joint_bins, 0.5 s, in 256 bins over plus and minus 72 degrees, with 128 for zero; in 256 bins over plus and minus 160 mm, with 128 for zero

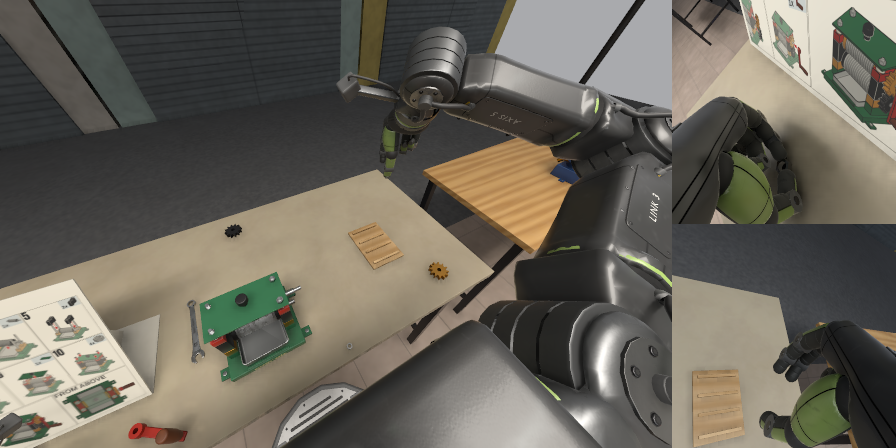R joints 118 71 -92 125 -106 102 -97, 413 -334 1156, 1 1 -100, 82 -57 1, 38, tips 15 21 124, 23 74 125, 6 73 125, -10 40 66, -21 39 59. L joints 68 89 -118 117 -157 67 -48, 280 511 796, 1 0 -100, -32 -95 0, 2, tips 17 -33 107, 18 -58 108, 7 -43 74, -10 -40 66, -21 -39 60. Torso joints 454. Base. Head -28 47. Camera 91 -37 1423, 60 -32 -73, -47 -88 0

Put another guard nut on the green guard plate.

128 128 128 128 128 128 128 101 128 128 128 128 128 128 128 128 128 128 128 128 128 128 128 130 133 131 133 131 131 123 0 128 124 127 129 130 127 128 128 124 128 128 124 129 128 125 128 128 128 128 128 128
